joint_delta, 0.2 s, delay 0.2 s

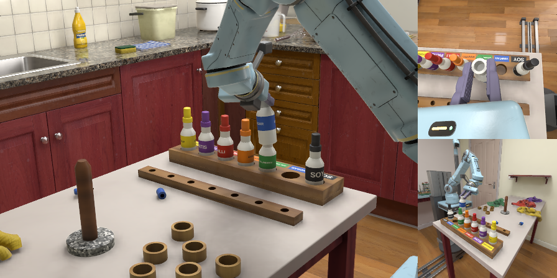R joints -21 36 -40 107 -69 48 -83, 561 -220 214, 9 -84 -53, -97 -19 14, 22. Torso joints 523. Camera -103 737 506, 63 -71 -31, -76 -65 -3

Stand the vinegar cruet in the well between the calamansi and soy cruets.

R501555454581462431724478
